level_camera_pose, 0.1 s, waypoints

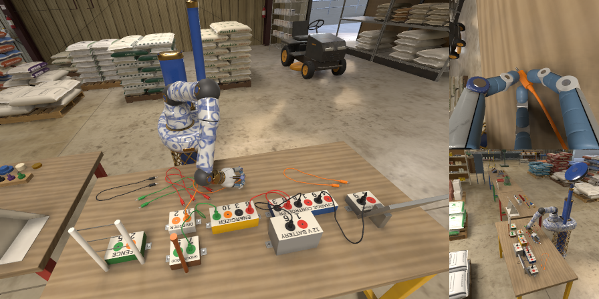R 38 699 702, 61 59 53, -45 81 -38, 15, tips 0 -16 147, 14 5 146, -15 5 146. Base. Camera 714, -3 60 80, 100 6 0
R510675425561559553455581462015t500500500i500500500m500500500 B500500500

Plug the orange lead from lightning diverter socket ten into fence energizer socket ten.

R510675425561559553455581462000t500508496i489497495m512497495 B499499500
